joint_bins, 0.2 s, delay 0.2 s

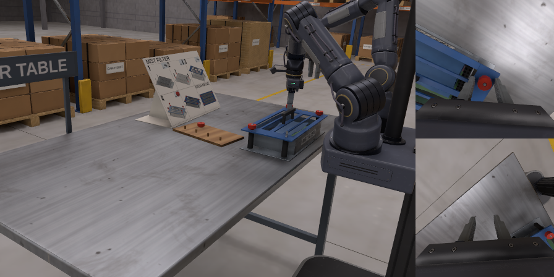R joints 10 10 -15 98 -18 65 -73, 390 -414 192, 0 0 -100, -82 57 0, 39. L joints -34 60 22 80 -38 63 -86, 400 -161 93, 2 0 -100, 39 -92 1, 42. Torso joints 540. Base. Camera -144 1409 491, 49 -81 -33, -85 -53 5

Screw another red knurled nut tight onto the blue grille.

128 128 128 128 128 128 128 90 116 127 108 125 147 126 208 98 128 128 128 128
